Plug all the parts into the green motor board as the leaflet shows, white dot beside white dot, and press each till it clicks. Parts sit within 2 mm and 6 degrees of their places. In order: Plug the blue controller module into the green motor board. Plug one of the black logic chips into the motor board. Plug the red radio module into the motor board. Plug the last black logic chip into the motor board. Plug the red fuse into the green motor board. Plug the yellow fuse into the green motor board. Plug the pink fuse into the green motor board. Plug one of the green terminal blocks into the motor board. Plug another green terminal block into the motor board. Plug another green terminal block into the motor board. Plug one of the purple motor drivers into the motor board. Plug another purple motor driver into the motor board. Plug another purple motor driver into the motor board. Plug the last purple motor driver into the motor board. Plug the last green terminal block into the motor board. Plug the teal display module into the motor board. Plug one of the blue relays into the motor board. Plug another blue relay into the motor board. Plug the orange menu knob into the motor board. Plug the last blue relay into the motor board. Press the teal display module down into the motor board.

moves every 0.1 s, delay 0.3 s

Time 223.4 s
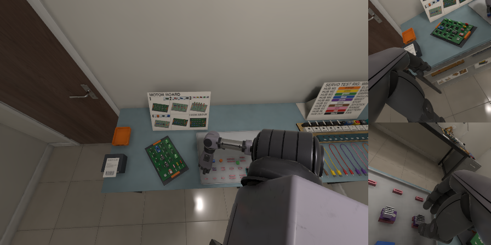C560 R536724295498599486470486406025t514527625i522566625m505567625r489540566l473538559e600637292 L426642192517597483513480403096t515512623i526395624m505394625r484394622l460398603e463628120 E436560

R500505500
hold
hold
hold
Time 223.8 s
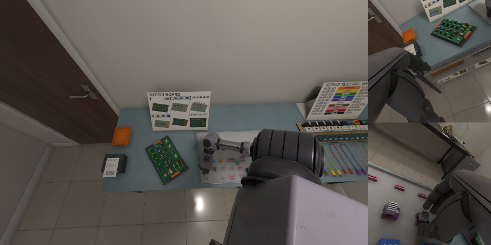C560 R536727295498599486469486406025t514527625i522566625m505567625r489540566l473538559e598639291 L426642192517597482513480403096t515512623i526395624m505394625r484394622l460398603e463628120 E436560

Rt501505500i500496500m500497500
Rt501506500i500495500m500496500
Ri500495500m500495500
Rt500505500i499495500m500495500
Rt500505500i499495500m500495500
Rt500505500i500496500m500495500
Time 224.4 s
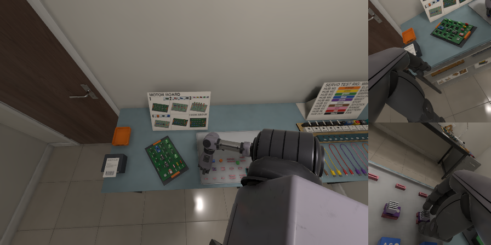C560 R536728295498599486469486406021t515529625i522565625m505565625r489540566l473538559e597639291 L426642192517597483513480403096t515512623i526395624m505394625r484394622l460398603e463628120 E436560

Rt500505499i500500499m500495500
Rt500500499i500500499m500495500
Rm500495500
Rm500495500
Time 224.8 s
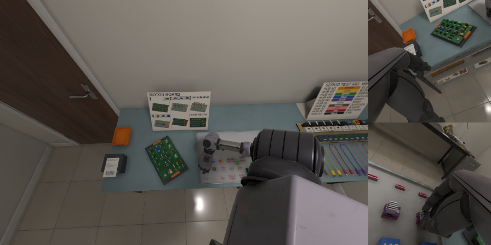C560 R536728295498599486469486406009t515535625i522560626m505558625r489540566l473538559e597639291 L426642192517597483513480403096t515512623i526395624m505394625r484394622l460398603e463628120 E436560

Rt501514496i499493498m500496497r500500499l500500499
Rt503526490i499487495m500491494r500500497l500500497
Rt505534483i499482492m500488491
Rt505532484m500490493r500500497
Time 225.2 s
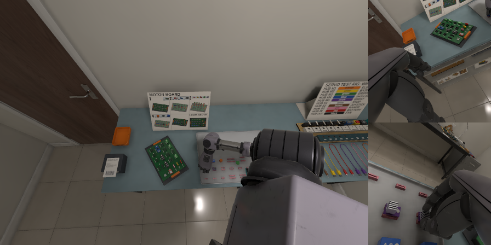C560 R536728295498599486469486406007t515535624i522561625m505553625r489540566l473538559e597639291 L426642192517597483513480403096t515512623i526395624m505394625r484394622l460398603e463628120 E436560

R500500500496500500500i498481492m500491495r500500497l500500498
R500500501489500499500t505530485m500492496l500500498
R500500503484500499500t506530485i498480492m500493496r500500497l500500498
R500500503482500499500r500501497l500501498
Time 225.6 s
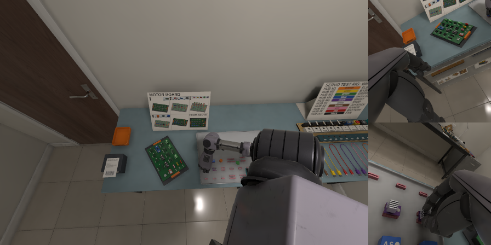C560 R536728295498599486469486406000t514540623i522560625m505548622r489540563l473538557e597639291 L426642192517597483513480403096t515512623i526395624m505394625r484394622l460398603e463628119 E436560

R500500503482500499500
R499501503481500500500i498476490m500492496r500501498l500501498
R498500503485500500500t505528486m500490495r500501498l500501498
hold
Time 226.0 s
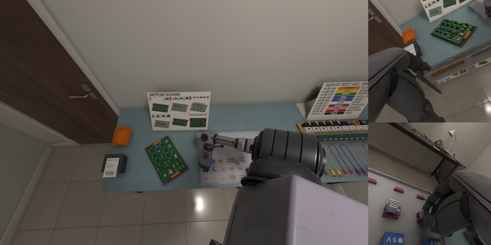C560 R536728295499595470469471409000t514541623i522562626m505548622r489540560l473538555e591641296 L426642192517597483513480403096t515512623i526395624m505394625r484394622l460398603e463628120 E436560

hold
Rr500501499l500501499
hold
R500499500499500500500
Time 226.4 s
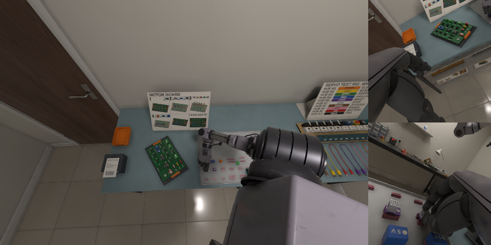C560 R536728296499586449469452418000t514542623i522563626m505547622r488542557l472539552e582644300 L426642192517597483513480403096t515512623i526395624m505394625r484394622l460398603e463628120 E436560

R500499500500500500500t504521491i498480493m500493496
R500499499507500500500t501507497i499493498m500498498
R500498498514500500500t500499500i500501500m500501500
R501498497517500501500
R501498496517500501500i500501500m500501500
